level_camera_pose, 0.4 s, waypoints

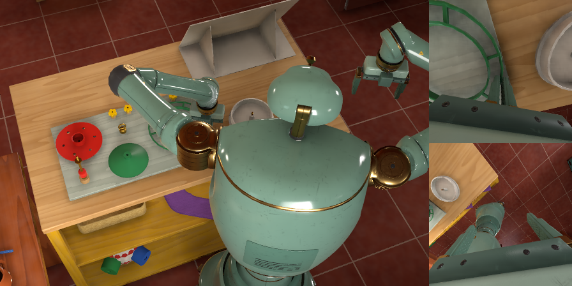R 485 1223 970, 1 100 0, 99 -1 -12, 110. L 11 1574 1078, 3 100 0, 99 -3 -16, 6. Camera 2393, 2 84 54, 100 -2 0
R621806493501600500599499488110 L503894520503600500599497484006

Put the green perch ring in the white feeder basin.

R621806492501600500599499487110 L511882521502600500599498484000
